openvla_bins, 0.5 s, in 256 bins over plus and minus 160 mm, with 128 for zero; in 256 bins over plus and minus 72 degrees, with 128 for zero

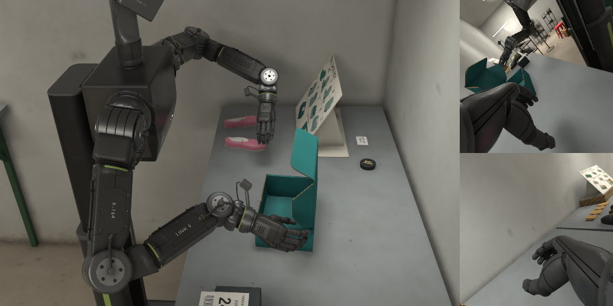R 167 183 1228, 83 8 55, 46 45 -76, 38, tips 13 14 104, 18 65 106, 3 65 106, -10 65 102, -23 67 92. L 112 -57 1748, 2 91 42, 17 -42 89, 66, tips 12 0 105, 18 -78 106, 3 -79 105, -11 -79 102, -23 -80 90. Base. Camera 990, -5 -85 -53

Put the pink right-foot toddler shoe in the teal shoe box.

127 127 128 128 128 128 120 128 128 128 128 128 128 128 128 128 128 128 128 128 128 128 127 128 128 128 128 128 207 128 128 128 128 128 128 128 128 128 128 128 128 128 128 128 82 181 123
